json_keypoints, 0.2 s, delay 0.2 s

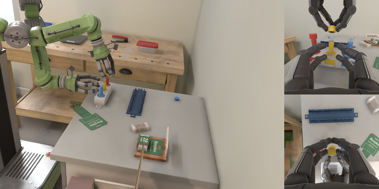R 585 -20 137, 39 1 -92, 1 -100 -1, 0, tips 18 -6 146, 18 7 146, -18 18 146, -18 -18 147. L 522 -29 68, 99 17 0, 17 -99 0, 25, tips 18 20 146, 18 -21 146, -18 -20 146, -18 21 147. Base. Camera 841 -1114 679, -7 87 -50, 98 14 11
{"right": {"points": [537.7, -21.6, 247.7, 584.9, -10.4, 137.5, 585.1, -30.4, 137.4], "thumb": [18.2, -6.0, 146.0], "index": [18.4, 7.1, 146.0], "middle": [-18.4, 17.9, 146.5], "ring": [-18.4, -17.8, 146.9]}, "left": {"points": [404.1, -49.1, 67.3, 526.2, -51.5, 67.8, 518.6, -6.6, 67.7], "thumb": [18.4, 20.4, 146.2], "index": [18.4, -21.1, 146.4], "middle": [-18.4, -20.4, 146.4], "ring": [-18.4, 20.5, 146.6]}, "base": [0.0, 0.0, 0.000]}

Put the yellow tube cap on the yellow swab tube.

{"right": {"points": [535.8, -21.6, 240.0, 582.9, -10.3, 129.7, 583.2, -30.3, 129.6], "thumb": [18.2, -3.3, 145.0], "index": [18.4, 4.0, 144.9], "middle": [-18.4, 11.5, 144.9], "ring": [-18.4, -11.3, 145.1]}, "left": {"points": [418.7, -45.6, 67.1, 540.8, -48.2, 67.5, 533.2, -3.1, 67.6], "thumb": [18.4, 20.3, 146.3], "index": [18.4, -21.2, 146.3], "middle": [-18.4, -20.4, 146.2], "ring": [-18.4, 20.4, 146.7]}, "base": [-0.1, 0.0, 0.000]}
